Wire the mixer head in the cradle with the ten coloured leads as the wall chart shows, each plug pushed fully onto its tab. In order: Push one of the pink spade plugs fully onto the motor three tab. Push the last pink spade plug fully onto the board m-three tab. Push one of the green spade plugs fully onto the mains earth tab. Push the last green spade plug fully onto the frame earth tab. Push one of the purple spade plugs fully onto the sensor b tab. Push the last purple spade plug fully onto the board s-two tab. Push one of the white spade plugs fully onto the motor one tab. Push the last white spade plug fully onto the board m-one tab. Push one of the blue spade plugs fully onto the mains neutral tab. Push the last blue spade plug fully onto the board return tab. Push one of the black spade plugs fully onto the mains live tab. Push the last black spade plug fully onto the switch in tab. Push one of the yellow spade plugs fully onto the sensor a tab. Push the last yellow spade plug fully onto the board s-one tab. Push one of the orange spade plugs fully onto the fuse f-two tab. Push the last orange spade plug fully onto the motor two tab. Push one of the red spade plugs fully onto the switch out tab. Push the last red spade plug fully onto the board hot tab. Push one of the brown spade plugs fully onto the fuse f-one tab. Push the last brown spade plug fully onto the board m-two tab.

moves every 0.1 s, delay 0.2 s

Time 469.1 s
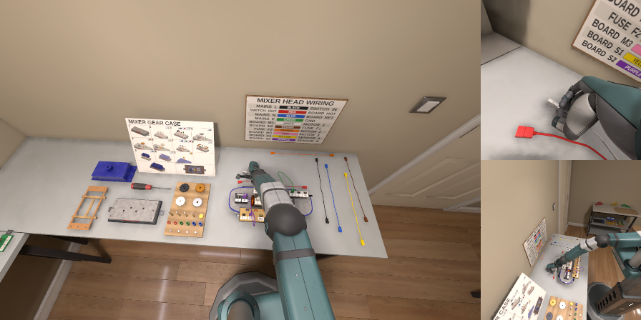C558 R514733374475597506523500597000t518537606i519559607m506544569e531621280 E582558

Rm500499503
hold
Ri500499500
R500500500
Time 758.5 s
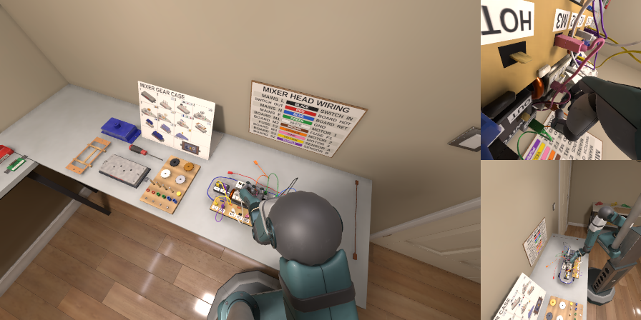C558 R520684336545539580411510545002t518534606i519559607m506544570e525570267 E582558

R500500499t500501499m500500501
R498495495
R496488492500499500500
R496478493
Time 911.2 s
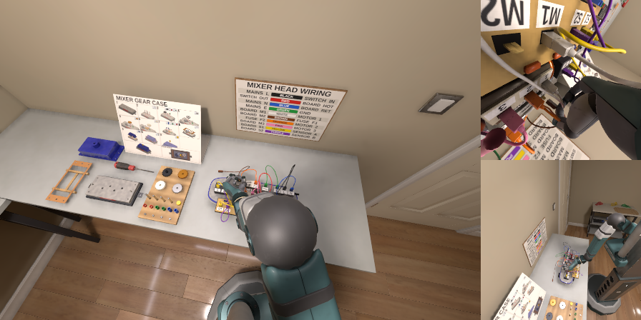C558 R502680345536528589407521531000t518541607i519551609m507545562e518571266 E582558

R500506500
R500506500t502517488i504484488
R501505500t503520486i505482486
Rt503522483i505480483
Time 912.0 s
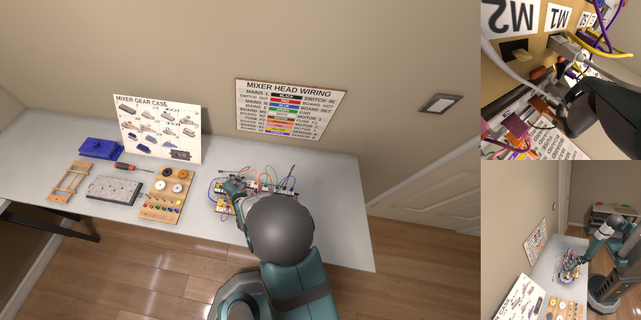C558 R502682346535528589407520531000t518541607i519551608m507545562e517573268 E582558

hold
hold
R500502500
R499502500
hold
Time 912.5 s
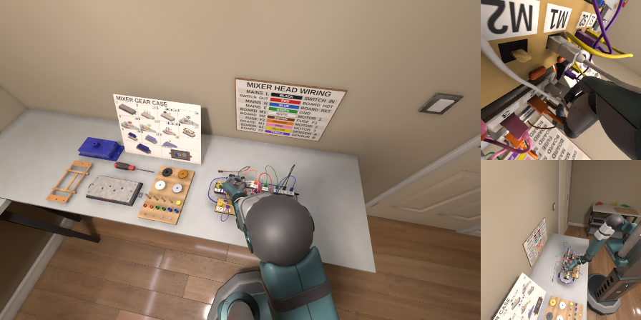C558 R502682346535528589407520531000t518542607i519551608m507545562e517573268 E582558

R502502499
R505502498
R505502498
hold
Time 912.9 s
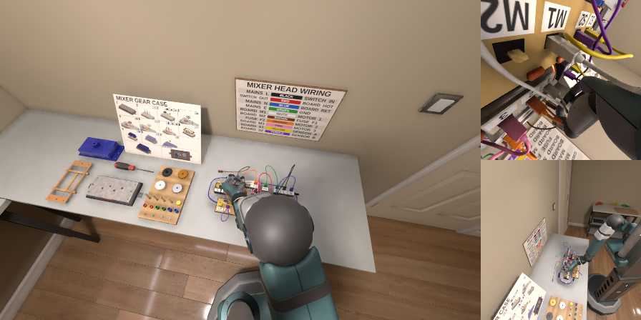C558 R501682346535528589407520531000t518542607i519551608m507545562e517573268 E582558

R501502500
R498503500
R498503500
hold
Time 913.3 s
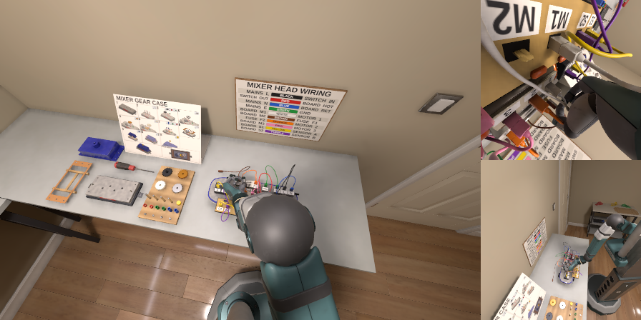C558 R502682346536528589407520531000t518542607i519551608m507545562e517573268 E582558

hold
R502502499
R503502499
hold
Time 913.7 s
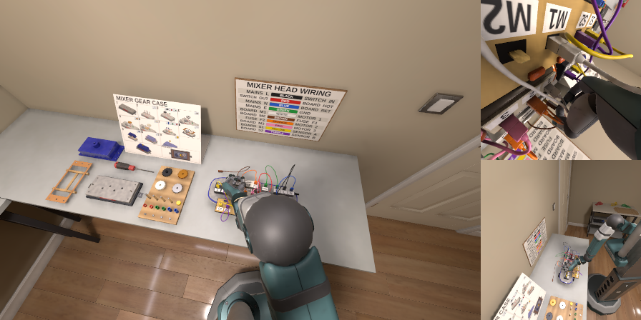C558 R501682346535528589407520531000t518542607i519551608m507545562e517573268 E582558

hold
R501503499
R500504499
R500506500
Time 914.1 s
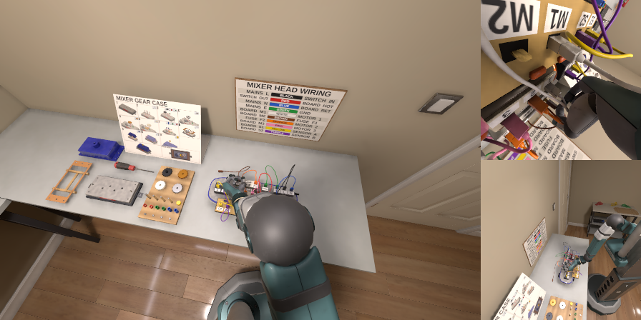C558 R502682346536528589407520531000t518542607i519551608m507545562e517573268 E582558

hold
R501505499
R503505498
R505505498
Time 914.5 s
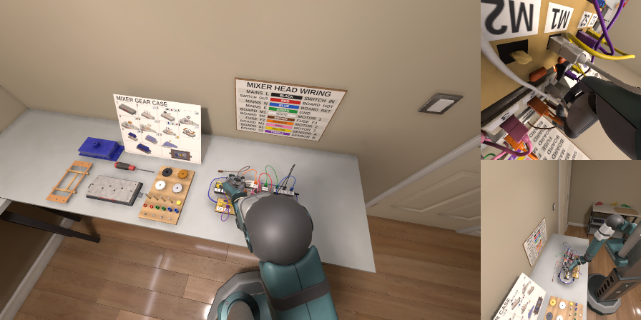C558 R501682346535528589407520531000t518542607i519551608m507545562e517574268 E582558

R505505498
hold
R501505500
R499505500
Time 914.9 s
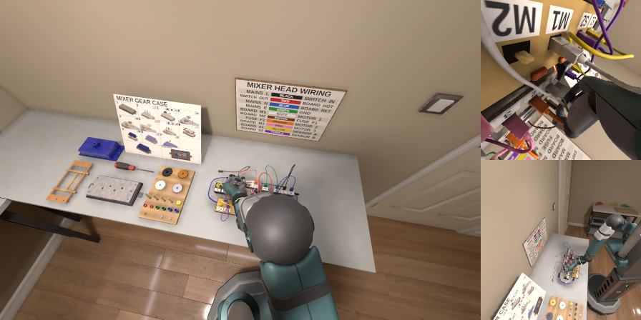C558 R502682346536528589407520531000t518542607i519551608m507545562e517573268 E582558

R499505500
hold
R503505499
R505505498
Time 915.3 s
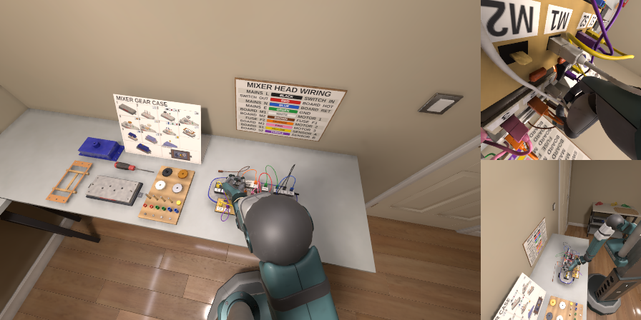C558 R501682346535528589407520531000t518542607i519551608m507545562e517573268 E582558

hold
hold
R502505500
R501505500
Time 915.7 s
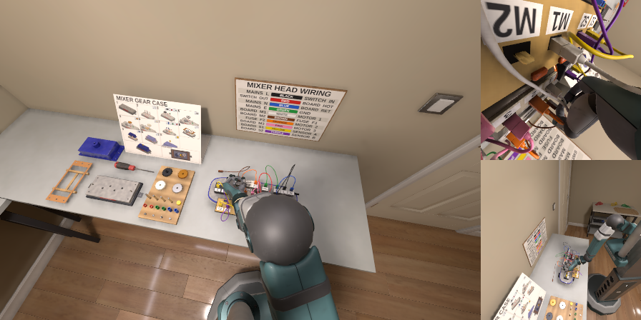C558 R502682346536528589407520531000t518542607i519551608m507545562e517573268 E582558

hold
hold
hold
hold
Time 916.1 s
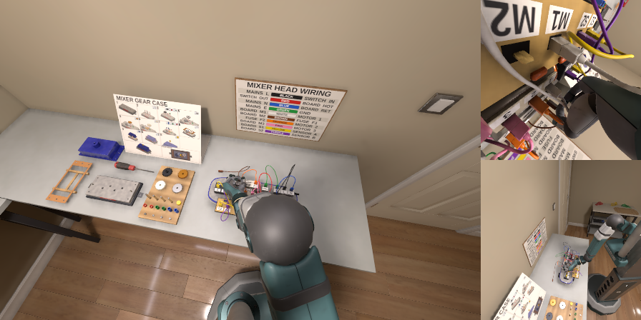C558 R502682346536528589407520531000t518542607i519551608m507545562e517573268 E582558

hold
R502507499
R502509499
R502509499500500499500
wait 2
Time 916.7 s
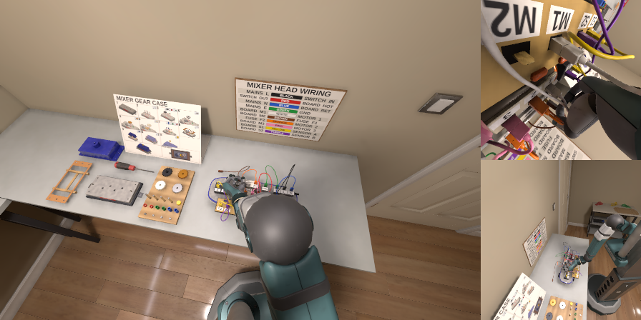C558 R502682346535527589407520531000t518542607i519551608m507545562e517574268 E582558

R502509499
R501509499
hold
hold
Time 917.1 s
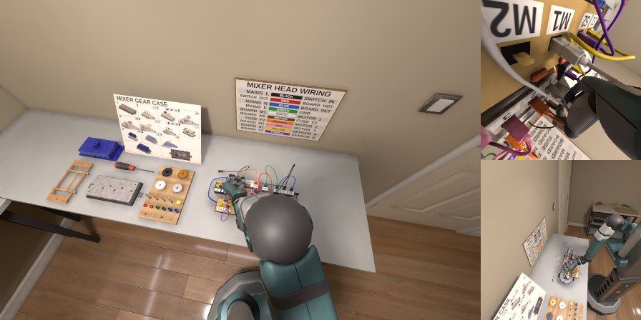C558 R502682346535527589407520531000t518542607i519551608m507545562e517574269 E582558

R504508498
R506508498
R506508498
hold
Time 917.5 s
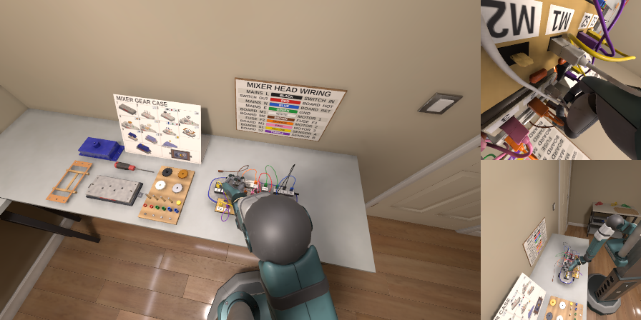C558 R501683346535527589407520531000t518542607i519551608m507545562e517574268 E582558

R501509499
R499509500
hold
hold
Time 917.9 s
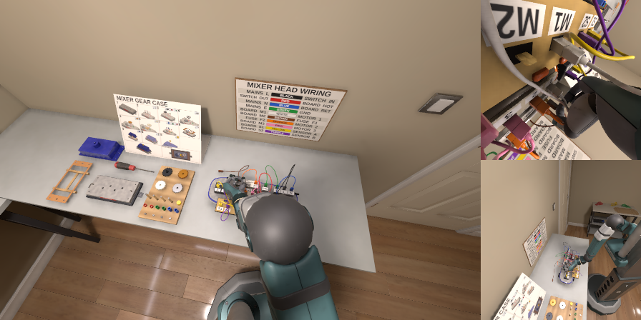C558 R502683346536527589407520531000t518542607i519551608m507545562e517574269 E582558

R504508498
R506508498
R506508498
R504508498
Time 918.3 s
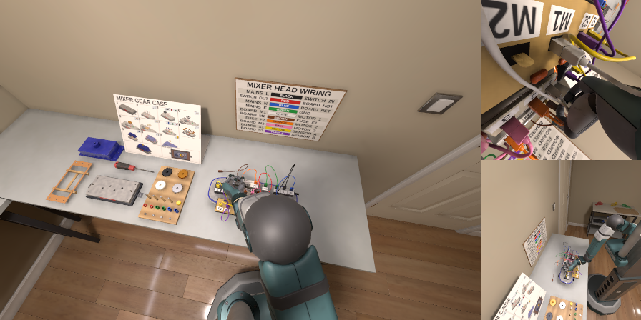C558 R501683346535527589407520531000t518542607i519551608m507545562e517574268 E582558

R502508499
R501508499
hold
hold
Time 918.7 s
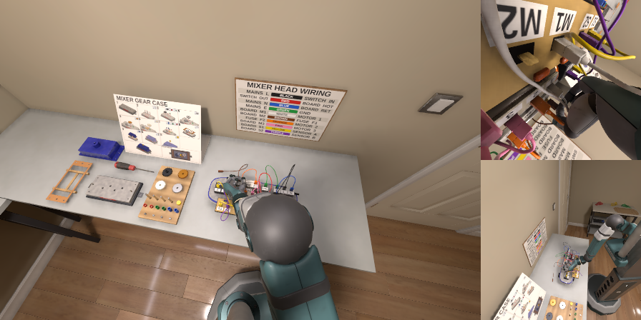C558 R502683346536527589407520531000t518542607i519551608m507545562e517574268 E582558

hold
R502510498
R503512497
R503515497
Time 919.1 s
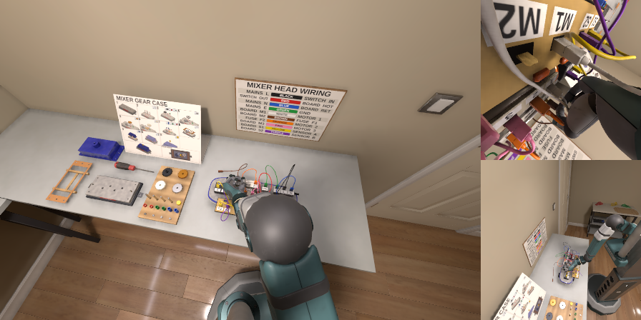C558 R502683346536527589407520531000t518542606i519551609m507545562e517574268 E582558

R503517497
hold
hold
hold
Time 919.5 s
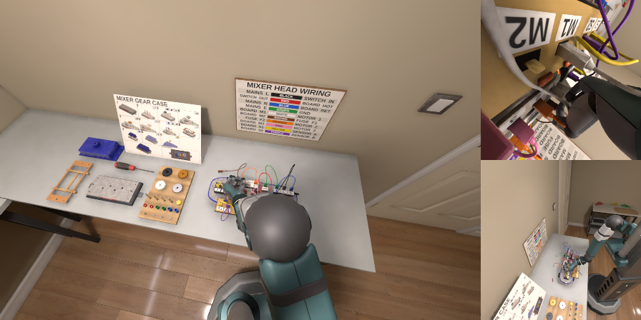C558 R502684346536527589407520531000t518542606i519551609m507545562e517575269 E582558

R503514498
R503517498
hold
R502516498
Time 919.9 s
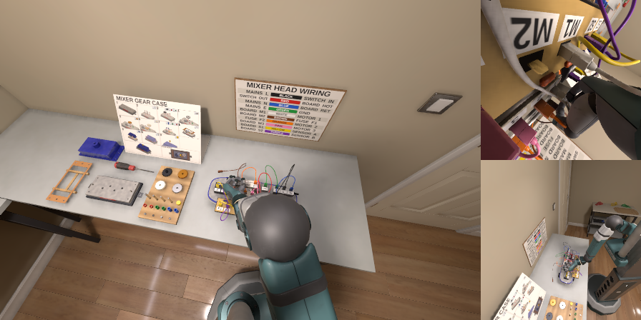C558 R502684346536527590407519531000t518542606i519551609m507545562e517576270 E582558

R502511498
R501505499
R501501499
R501497499
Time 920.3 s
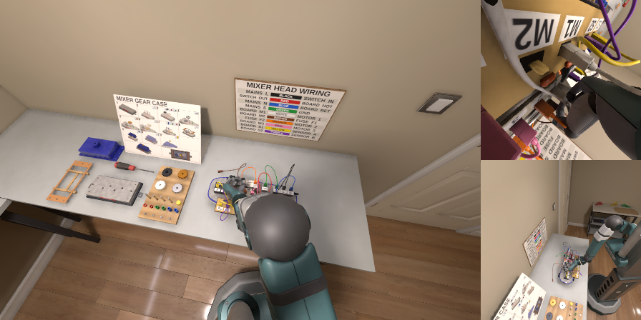C558 R502684346535527589407520531000t518542607i519551609m507545562e516575269 E582558

R501497500
hold
R500500500
R500501499
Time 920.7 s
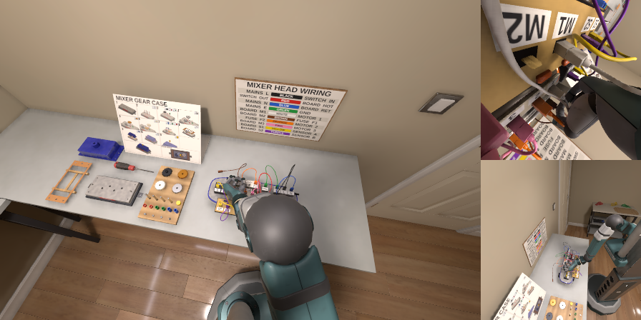C558 R502683345536528589407521531000t518542606i519551609m507545562e517574268 E582558

hold
hold
R500500500
hold
hold
